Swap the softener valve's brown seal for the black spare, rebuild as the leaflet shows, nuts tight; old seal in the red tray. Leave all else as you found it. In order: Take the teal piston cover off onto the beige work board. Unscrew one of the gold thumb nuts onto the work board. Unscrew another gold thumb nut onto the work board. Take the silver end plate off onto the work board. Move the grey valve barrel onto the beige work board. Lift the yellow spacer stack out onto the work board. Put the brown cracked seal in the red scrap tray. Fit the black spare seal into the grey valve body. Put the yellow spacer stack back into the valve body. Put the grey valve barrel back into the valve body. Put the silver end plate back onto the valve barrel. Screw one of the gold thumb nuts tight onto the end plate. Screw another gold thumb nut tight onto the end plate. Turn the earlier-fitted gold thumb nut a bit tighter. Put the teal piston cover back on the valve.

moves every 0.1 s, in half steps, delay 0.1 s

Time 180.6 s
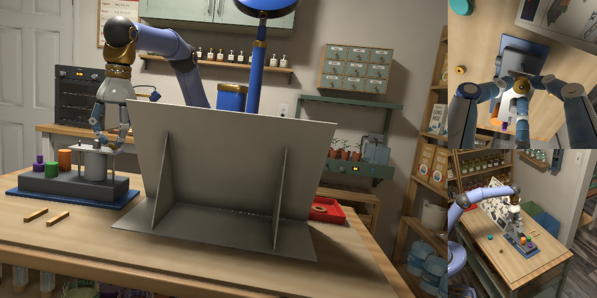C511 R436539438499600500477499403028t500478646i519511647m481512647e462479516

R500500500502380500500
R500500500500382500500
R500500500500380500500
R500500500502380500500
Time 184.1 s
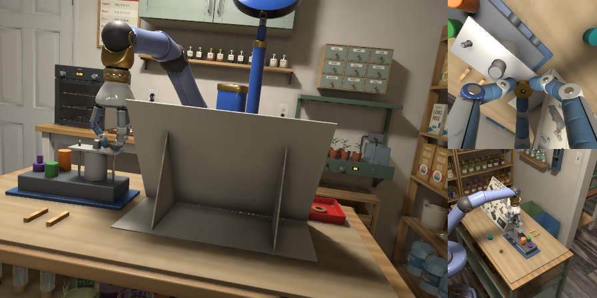C511 R436541438500600500600500502021t500482646i517509646m484509647e455480518

R500498502498618500500
R500498502500620500500
R500500502500620500500
R500500502500620500500
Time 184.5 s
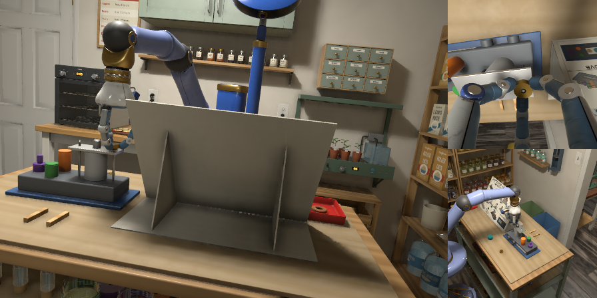C511 R436541439500600500567500425021t500482646i517509647m485509647e458479517

R502498502500618500500
R502498502500620500500
R502498500500620500500
R502498500498620500500
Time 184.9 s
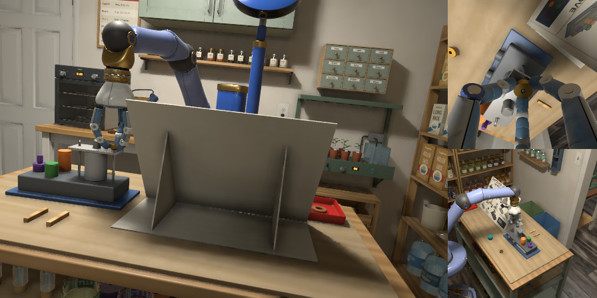C511 R436541439500600500486500401021t500482646i517509647m485509647e462479516

R502500500498618502500
R500502500500620500500t500508496i488498495m509490494
R500500498500620498500i487500495m508488494
R500500500500618500500
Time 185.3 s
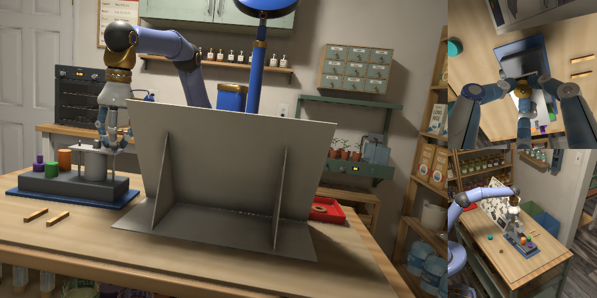C511 R437541439499600500415500448020t500483646i517507646m486512647e465479515

R500500500498620500500
R498500500498620500500
R498500500500620500500
R498500500500620500500
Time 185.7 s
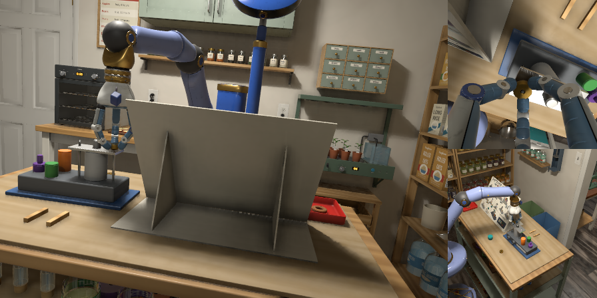C511 R436541438500600500405500531020t500482646i516508646m484510647e468479513

R500498500500618502500
R500498500500620502500i488500496
R498500500500618500500
R498502500498620500500i487503495m510488493
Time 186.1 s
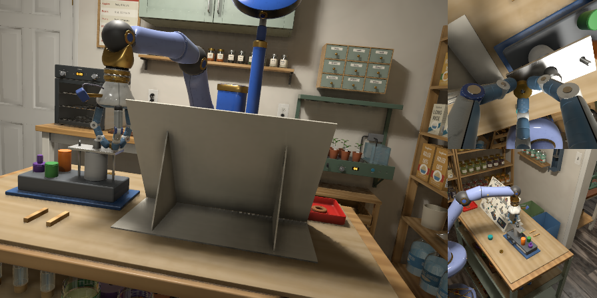C511 R436541438500600500463500593020t500483646i516506646m484511647e471480511

R500500500498614500500
R500500500500576500500t500506497i489499495
R502500500500530500500
R502500500500506500500
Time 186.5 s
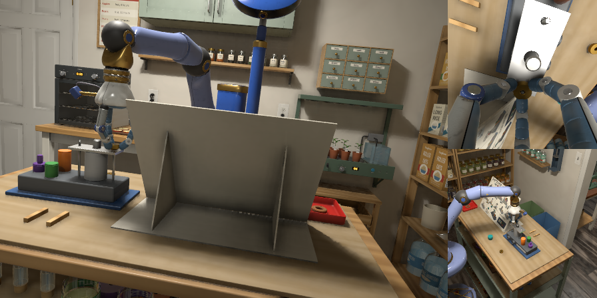C511 R436541438500600500536500593020t500483645i514510646m482510647e474481510

hold
Rt500505498i492498497m510492495
R502498498t500502499i497499499m504497498
R502494498500496500500t500499500i500501500m499500500
R504488499500482500500t500499500i501501500m499500500
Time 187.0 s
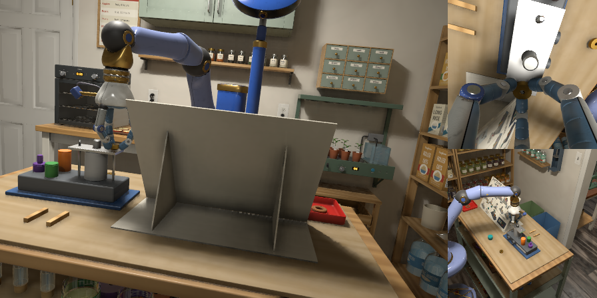C511 R436541438500600500539500592021t500482645i515510646m482510647e474481510

R508482501500460500500t500498500i501501500m498500500
R506486501500428500500m498501500
R502494500500398500500i500500499
R498500500502384500500t500499501i502501500m500501500
